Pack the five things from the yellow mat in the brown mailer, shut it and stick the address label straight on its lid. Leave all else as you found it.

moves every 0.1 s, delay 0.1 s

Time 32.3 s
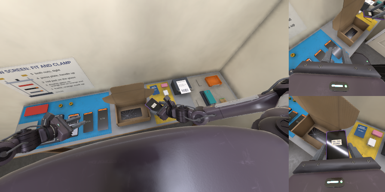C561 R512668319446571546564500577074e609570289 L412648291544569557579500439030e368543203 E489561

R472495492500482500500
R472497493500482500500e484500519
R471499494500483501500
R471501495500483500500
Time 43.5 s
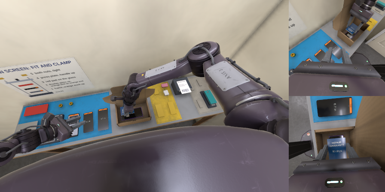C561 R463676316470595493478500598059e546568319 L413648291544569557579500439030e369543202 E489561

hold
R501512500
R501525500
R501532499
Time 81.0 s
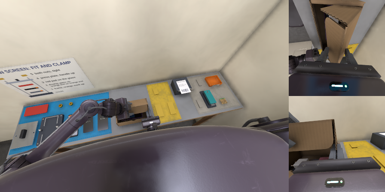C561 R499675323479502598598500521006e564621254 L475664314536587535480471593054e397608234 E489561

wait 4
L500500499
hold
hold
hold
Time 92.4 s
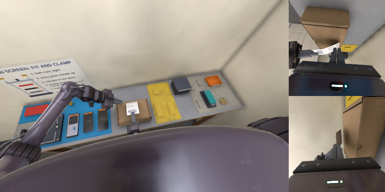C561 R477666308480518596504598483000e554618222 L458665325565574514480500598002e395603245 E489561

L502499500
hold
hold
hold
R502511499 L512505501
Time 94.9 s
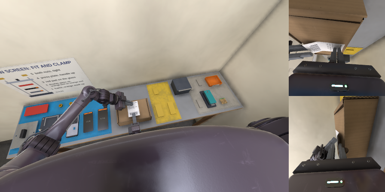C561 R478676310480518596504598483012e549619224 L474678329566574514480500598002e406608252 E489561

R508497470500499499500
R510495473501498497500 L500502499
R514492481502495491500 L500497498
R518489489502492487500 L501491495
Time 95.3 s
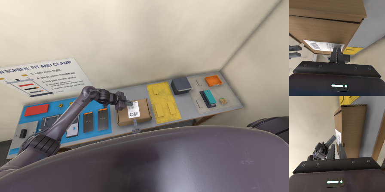C561 R481675299479518596507598483012e554617219 L474678329566574514480500598002e406608252 E489561

R520488491502491485500 L503492487
R520488491503491484500 L505499479
R519488490503491484500 L504506483
R519488490503491484500 L502510492
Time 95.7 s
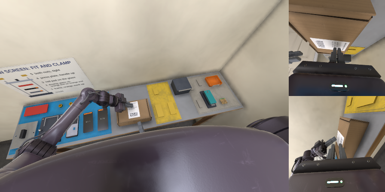C561 R489670294471520593531595489012e571614219 L475676323565575514479500598002e403609246 E489561

R519489492503491485500 L501508497
R519489493502491485500 L501502499
R519489492502491485500 L501496498
R518490492503491486500 L501491495
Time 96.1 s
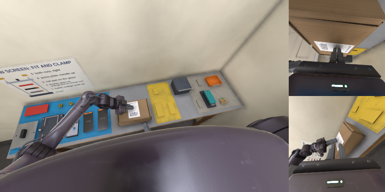C561 R497665291463525589554584498012e586609224 L475679322566574514480500598002e403610246 E489561

R513492493502493489500 L503492487
R508494495501496493500 L504499479
R504496497501498497500 L503506483
L501510492
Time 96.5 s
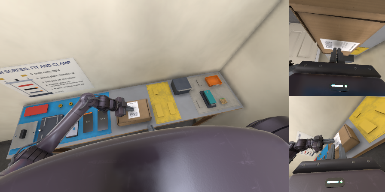C561 R503661288458530586567574507012e596603227 L476677317565575514479500598002e401610241 E489561

R500500500 L500508498
L500502499
L500496498
L501491495
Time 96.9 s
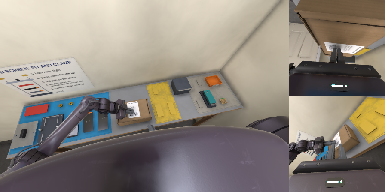C561 R503661288458530586567573508012e596603228 L477679315566574514480500598002e401610240 E489561

L503492487
L504499480
L503507484
L502511492
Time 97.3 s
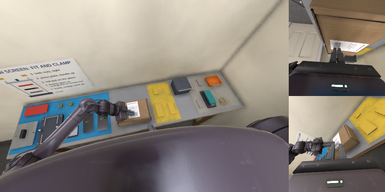C561 R503661288458530586567574508012e596603227 L478677310565575514479500598002e400610235 E489561

L501507497
hold
hold
hold
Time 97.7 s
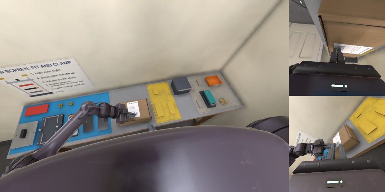C561 R503661288458530586567574508012e596603228 L478679309566574514479500598002e400610234 E489561

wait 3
R500499499
hold
hold
R500500499500500500533 L500492498499500500540
L499481498499500500540
L492470495500500500540
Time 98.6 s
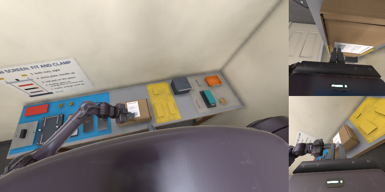C561 R503661288458530586567574507012e596603227 L478677308566574514479500598002e399610234 E489561

L483467489500500501540
L475470484500500500540
L470474482501500500527
L470477482
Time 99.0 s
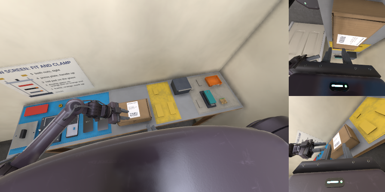C561 R503661288458530586567574508043e596603227 L469663303565575514479500598039e392605229 E489561

L473480484500501499500
L480485488e487486487
L487490492
L495495495
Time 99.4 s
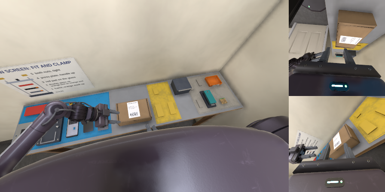C561 R503661288458530586567574508045e597603228 L459656297566574514480500598044e383596222 E489561

hold
hold
hold
hold
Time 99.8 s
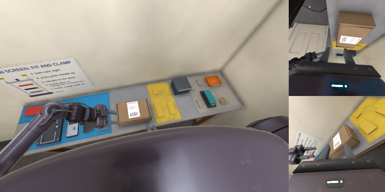C561 R503661288458530586567574507045e596603227 L458655296566574514480500598044e382595220 E489561

hold
hold
hold
hold
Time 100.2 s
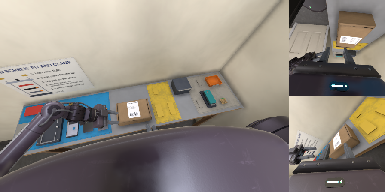C561 R503661288458530586567574507045e596603227 L458655296566574514480500598044e382595220 E489561

done
